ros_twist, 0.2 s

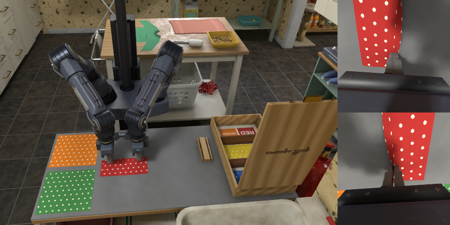R 537 -68 15, 0 0 -100, 100 0 0, 3. L 536 56 15, 0 0 -100, -100 0 0, 0. Base. Camera 1395 80 946, -78 9 -62, 10 99 2

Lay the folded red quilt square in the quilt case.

right_twist: {linear: {x: 0.012, y: -0.003, z: 0.001}, angular: {x: 0.00, y: 0.00, z: 0.00}}
right_gripper: {position: 0.000}
left_twist: {linear: {x: 0.013, y: 0.002, z: 0.003}, angular: {x: 0.00, y: 0.00, z: 0.00}}
left_gripper: {position: 0.000}
cmd_vel: {linear: {x: 0.000, y: 0.000}, angular: {z: 0.00}}
